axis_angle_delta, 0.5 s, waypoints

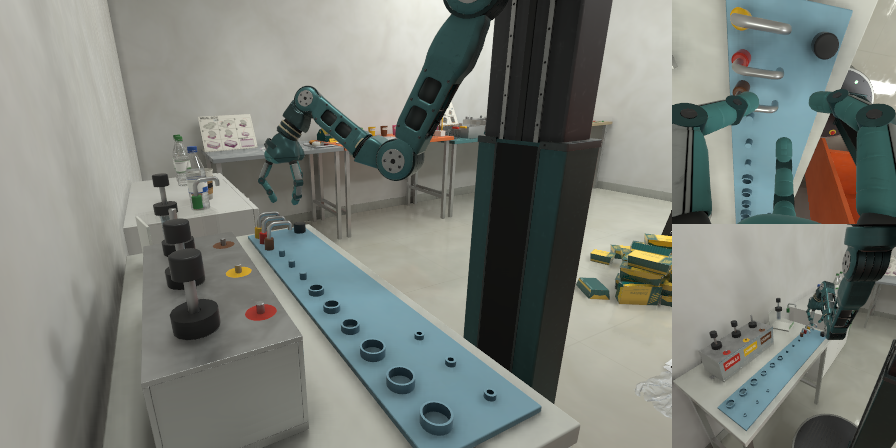R 364 -328 134, 0 0 -100, -94 34 0, 55, tips 0 -36 152, 31 18 152, -31 18 152. Base. Camera 661 612 376, -40 -86 -31, -90 43 -4

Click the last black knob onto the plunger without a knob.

position: -4.4 -6.1 -5.7; rotation: -0.03 0.02 -1.00 15.8; gripper: 5.5; thumb: 0.0 0.0 0.0; index: 0.0 0.0 0.0; middle: 0.0 0.0 0.0
base: 0.0 0.0 0.0
